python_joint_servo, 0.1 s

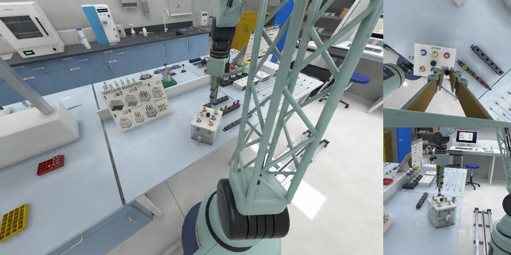R joints 30 17 122 -2 40 117, 532 -301 271, 1 -3 -100, 56 -83 3, 18. Torso joints 159. Base. Head -33 48. Camera 47 168 727, 57 -36 -74, -54 -84 0
arm.servo_j([0.530, 0.299, 2.125, -0.027, 0.694, 2.043])
arm.gripper.move(0.018)
torso.move(0.159)
base.move(0.000, 0.000, 0.000)
head.move(-0.568, 0.835)

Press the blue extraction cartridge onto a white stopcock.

arm.servo_j([0.464, 0.244, 2.171, 0.000, 0.723, 2.088])
arm.gripper.move(0.000)
